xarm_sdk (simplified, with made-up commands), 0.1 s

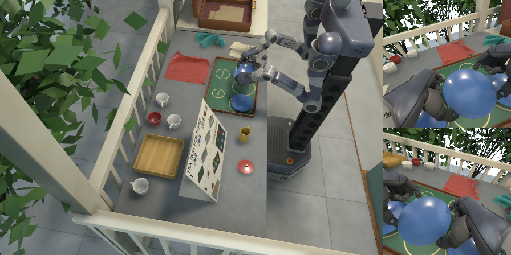R 392 -33 113, 0 43 -90, 100 -1 0, 49, tips 14 3 124, 15 89 125, 6 44 73, -10 40 65, -22 39 58. L 393 78 113, -1 -42 -91, -100 0 1, 49, tips 14 -2 124, 14 -89 125, 6 -44 73, -10 -40 64, -21 -39 58. Base. Camera 461 1269 1270, 12 -56 -82, -98 -21 0
right.set_servo_cartesian([392.2, -33.2, 113.5, -179.7, -25.3, 89.3])
right.set_gripper_position(431)
right.move_thumb(13.9, 2.9, 124.3)
right.move_index(14.6, 89.4, 124.9)
right.move_middle(6.1, 43.6, 73.1)
right.move_ring(-9.7, 40.1, 64.9)
right.move_little(-21.5, 39.2, 58.0)
left.set_servo_cartesian([393.3, 78.4, 112.7, 179.6, -25.1, -89.9])
left.set_gripper_position(433)
left.move_thumb(13.5, -2.2, 124.3)
left.move_index(14.0, -88.7, 124.9)
left.move_middle(6.1, -43.6, 73.2)
left.move_ring(-9.5, -40.2, 64.5)
left.move_little(-21.1, -39.2, 58.4)
base.move(0.0, 0.0, 0.0)

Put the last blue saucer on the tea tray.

right.set_servo_cartesian([392.3, -28.1, 113.5, -179.7, -25.2, 89.4])
right.set_gripper_position(417)
right.move_thumb(15.4, 3.6, 124.5)
right.move_index(14.9, 88.5, 125.3)
right.move_middle(6.1, 43.6, 73.2)
right.move_ring(-9.7, 40.2, 65.0)
right.move_little(-21.3, 39.2, 58.0)
left.set_servo_cartesian([393.4, 81.4, 111.9, 179.5, -25.3, -89.9])
left.set_gripper_position(418)
left.move_thumb(15.4, -3.3, 124.5)
left.move_index(14.7, -87.5, 125.1)
left.move_middle(6.2, -43.6, 72.8)
left.move_ring(-9.6, -40.3, 63.6)
left.move_little(-20.9, -39.2, 58.5)
base.move(-0.2, 0.9, 0.1)
